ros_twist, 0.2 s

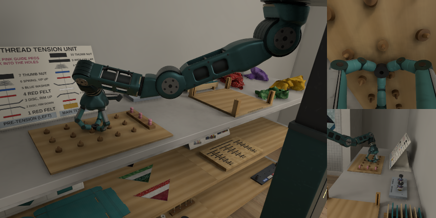R 481 392 8, 0 0 -100, -70 72 0, 25, tips 0 -21 135, 18 10 135, -17 10 135. Base. Camera -267 725 431, 69 -62 -37, -63 -77 9

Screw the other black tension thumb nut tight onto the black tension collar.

twist: {linear: {x: 0.000, y: 0.000, z: 0.000}, angular: {x: 0.00, y: 0.00, z: 0.00}}
gripper: {position: 0.010}
thumb: {thumb_x: 0.000, thumb_y: 0.000, thumb_z: 0.000}
index: {index_x: 0.001, index_y: 0.003, index_z: 0.005}
middle: {middle_x: -0.005, middle_y: 0.002, middle_z: 0.004}
cmd_vel: {linear: {x: 0.000, y: 0.000}, angular: {z: 0.00}}
